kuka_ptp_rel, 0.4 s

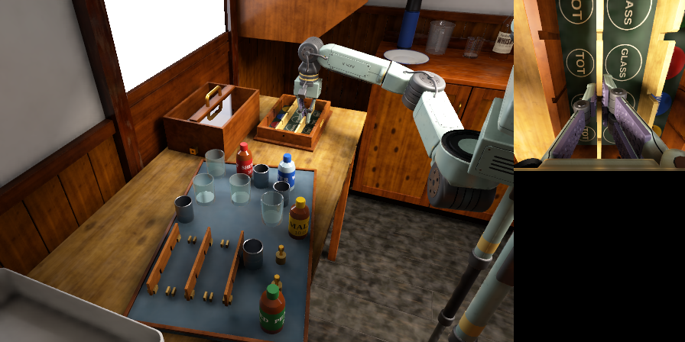R joints 67 99 -82 75 -82 100 -92, 750 -288 39, 0 1 -100, 98 21 0, 6. Torso joints 586. Base. Camera 251 775 665, 45 -67 -59, -83 -55 -1

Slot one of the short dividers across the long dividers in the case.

PTP_REL {A1 0.03, A2 0.01, A3 0.02, A4 0.05, A5 0.01, A6 0.00, A7 0.02}
GRIP(18.0)
